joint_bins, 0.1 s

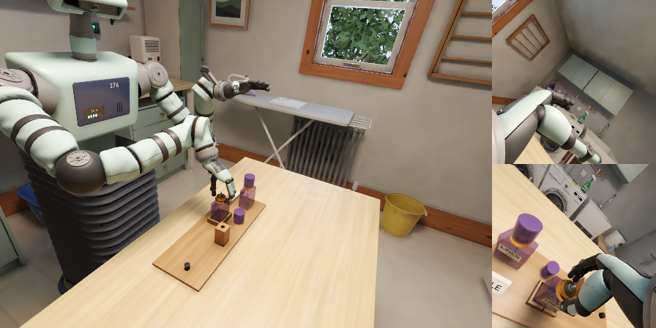R joints 74 22 -60 91 73 -122 128, 530 6 95, 0 0 -100, 97 -24 0, 36, tips 6 14 104, 20 62 105, 7 63 105. L joints 34 22 -5 137 14 -74 130, 515 178 375, 77 -63 7, -61 -77 -19, 81, tips 13 10 103, 18 -89 104, 3 -89 105. Torso joints 217. Camera 820 -515 518, -35 81 -46, 89 44 10

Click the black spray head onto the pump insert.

128 132 130 132 131 126 127 126 128 128 128 128 127 128 128 128 128 128 128 128 128 128 128 128 255 128 128 128 128 128 128 128 128 128 128
